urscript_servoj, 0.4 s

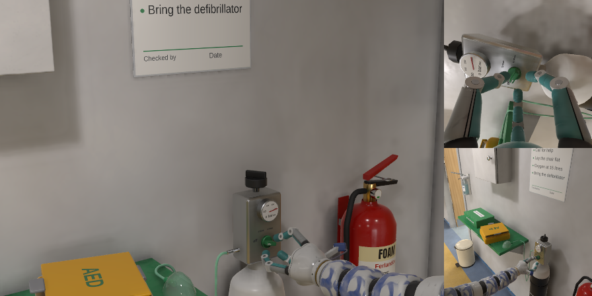R joints -30 8 -12 11 -14 7 -173, 660 449 972, 71 70 0, -18 19 -97, 32, tips 0 -24 146, 21 12 146, -21 12 146. Torso joints 777. Camera -642 303 1492, 96 20 -21, 20 -98 -2
servoj([-0.5256, 0.1345, -0.2018, 0.1894, -0.2367, 0.1199, -3.0279])
rq_move(197)
set_thumb([0.000, -0.024, 0.146])
set_index([0.021, 0.012, 0.146])
set_middle([-0.021, 0.012, 0.146])
set_torso([0.777])

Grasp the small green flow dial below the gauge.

servoj([-0.4267, 0.1474, -0.2440, 0.1611, -0.3316, 0.1330, -3.0124])
rq_move(216)
set_thumb([0.000, -0.018, 0.146])
set_index([0.016, 0.009, 0.146])
set_middle([-0.015, 0.009, 0.146])
